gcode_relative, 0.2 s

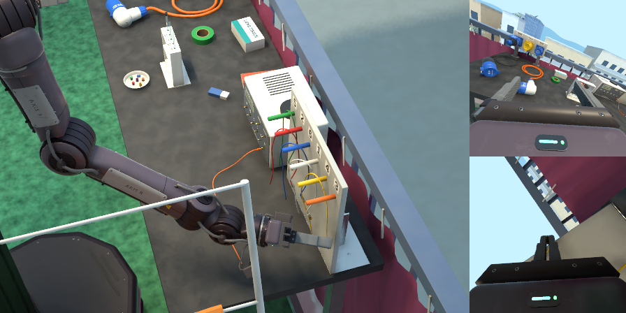R 467 -659 961, 70 -72 -4, 36 39 -85, 5. L 377 396 997, 96 -26 -7, -23 -93 29, 110. Base. Camera -139 -1261 2186, 36 55 -75, 83 -56 -2

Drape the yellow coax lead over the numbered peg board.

T1 G91 G1 X6.9 Y24.0 Z-26.9 A2.3 B-1.6 C0.2 S0.0
T2 G91 G1 X0.1 Y0.3 Z-0.2
